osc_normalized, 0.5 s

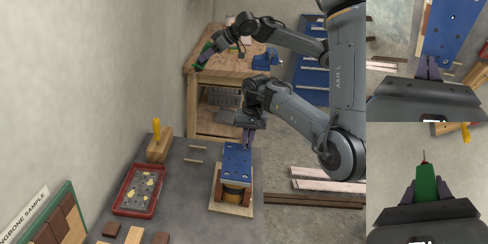R 532 -14 1214, 68 32 -66, -43 90 0, 46. L 213 140 1021, 0 0 -100, 85 53 0, 8. Base. Camera -82 817 1564, 55 -63 -55, -75 -66 0

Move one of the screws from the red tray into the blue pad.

[0.000, 0.000, 0.000, 0.000, 0.000, 0.000, 0.23, 0.002, -0.005, -0.054, 0.000, 0.000, 0.000, 1.00, 0.000, 0.000, 0.000]
